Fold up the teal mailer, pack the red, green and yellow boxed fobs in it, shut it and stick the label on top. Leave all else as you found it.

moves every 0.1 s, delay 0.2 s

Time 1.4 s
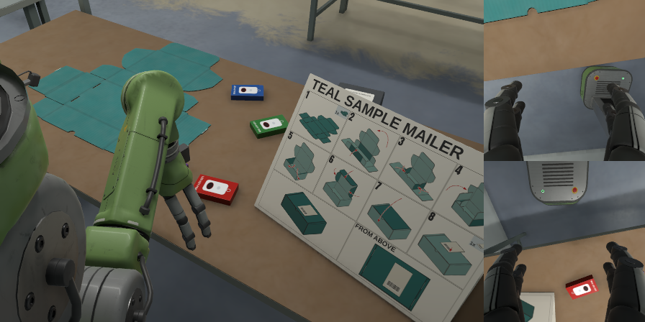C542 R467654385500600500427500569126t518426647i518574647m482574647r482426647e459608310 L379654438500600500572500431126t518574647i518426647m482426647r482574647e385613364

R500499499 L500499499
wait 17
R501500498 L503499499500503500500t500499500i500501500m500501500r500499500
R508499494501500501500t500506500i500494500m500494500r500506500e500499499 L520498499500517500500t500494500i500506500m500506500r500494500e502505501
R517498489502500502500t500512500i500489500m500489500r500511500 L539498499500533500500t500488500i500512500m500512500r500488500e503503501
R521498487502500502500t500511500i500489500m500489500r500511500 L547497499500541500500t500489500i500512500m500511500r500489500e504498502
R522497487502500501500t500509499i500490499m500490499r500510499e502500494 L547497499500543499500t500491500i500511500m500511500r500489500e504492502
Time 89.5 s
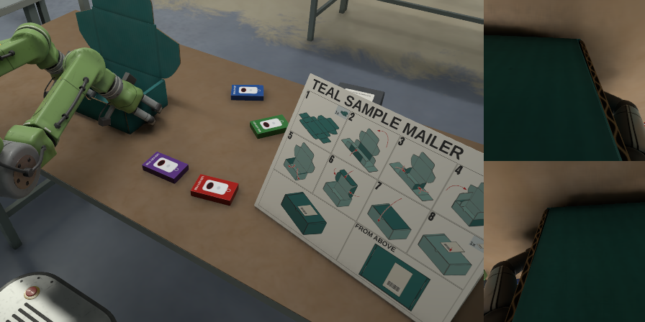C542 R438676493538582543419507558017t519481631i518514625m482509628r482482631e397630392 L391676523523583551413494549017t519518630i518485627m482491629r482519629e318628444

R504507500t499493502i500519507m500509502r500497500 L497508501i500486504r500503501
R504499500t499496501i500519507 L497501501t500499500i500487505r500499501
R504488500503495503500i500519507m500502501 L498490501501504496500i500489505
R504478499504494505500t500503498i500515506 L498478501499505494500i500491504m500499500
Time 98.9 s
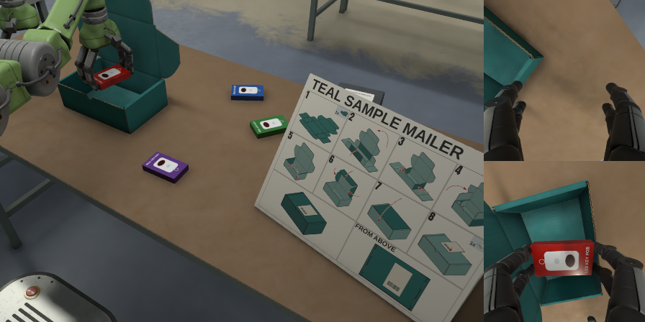C542 R414652504501600499439499421087t518446647i518549647m482549647r482447646e402602431 L362648518500600500401500486126t519573647i518427647m482427647r482573647e322606455

R503543503
R502538500
R502530498
R501521499
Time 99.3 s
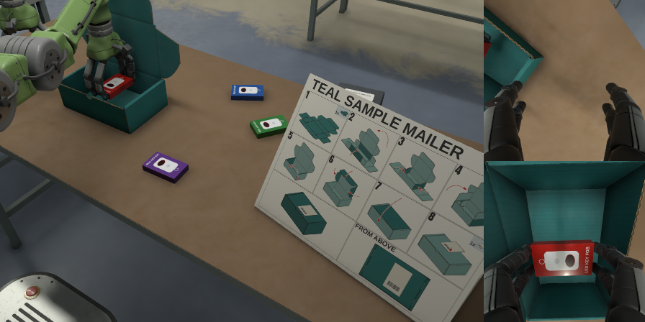C542 R414667508500600499447499415087t518446647i518549647m482549647r482447646e402606432 L362648518500600500401500486126t519573647i518427647m482427647r482573647e322606455

R501510499
hold
hold
R500499499 L500499499
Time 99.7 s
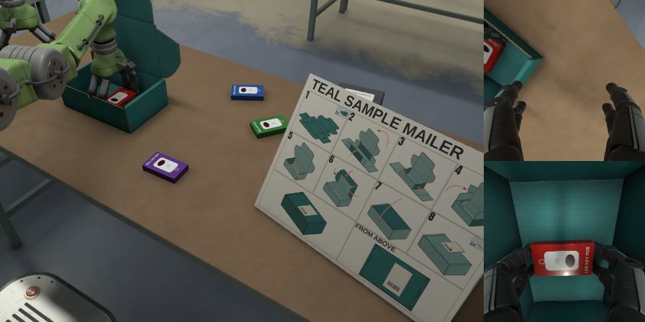C542 R414674508500600500447500415087t518446647i518549647m482549647r482447646e402609432 L362648518500600500401500486126t519573647i518427647m482427647r482573647e322606455

Rt500506500i500488500m500487500r500516500
Rt500502500i500496500m500496500r500505500
Rt500499500i500501500m500501500r500499500
Rt500499500i500501500m500501500r500499500
Rt500498500i500502500m500502500r500498500
Rt500498500i500502500m500502500r500498500
Rt500495500i500507500m500507500r500494500
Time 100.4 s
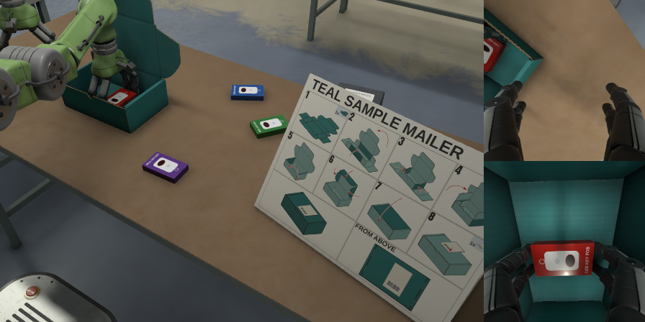C542 R414674508500600500447500415091t518444647i518551647m482551647r482445646e402609432 L362648518500600500401500486126t519573647i518427647m482427647r482573647e322606455

Ri500508500m500508500r500494500
Rr500494500
Rt500500499r500496500
Rr500497500
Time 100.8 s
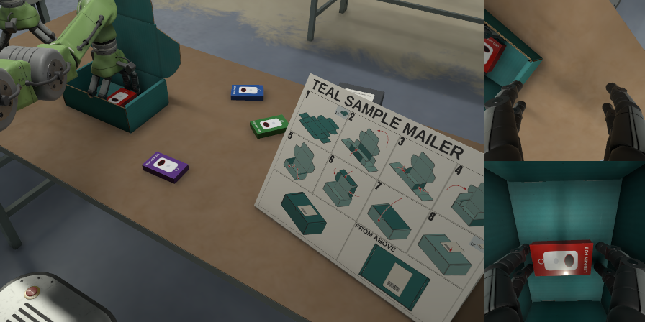C542 R414674508500600500447500415103t518439647i518559647m482559647r482439647e402609432 L362648518500600500401500486126t519573647i518427647m482427647r482573647e322606455

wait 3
R500498499
R500489499r500500499
R500478499
R500466499r500501500
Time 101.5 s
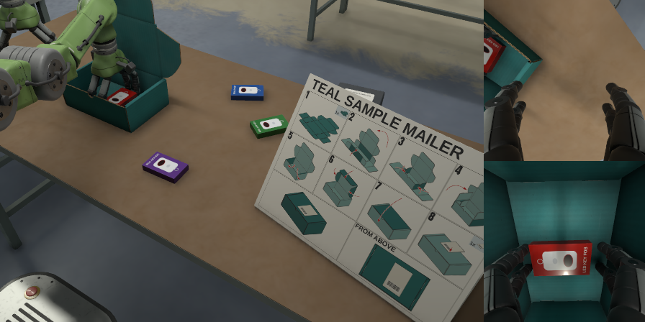C542 R414673508500600500447500415103t518440646i518560647m482560647r482437647e402608432 L362648518500600500401500486126t519573647i518427647m482427647r482573647e322606455

R500458498
R497455494r500501500
R495459491r500502500
R495474492
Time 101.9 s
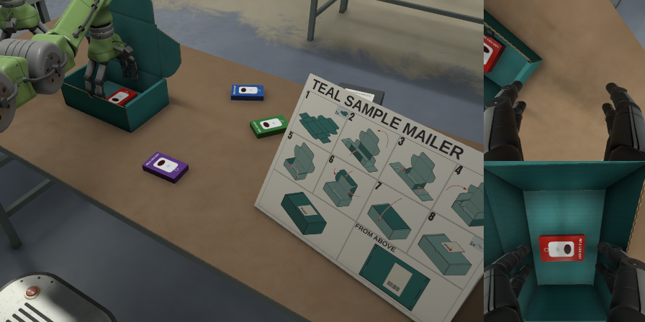C542 R414659508501600500447501415103t518440646i518560647m482560647r482438647e402602431 L362648518500600500401500486126t519573647i518427647m482427647r482573647e322606455

R498489496
R499498498
hold
R500499499
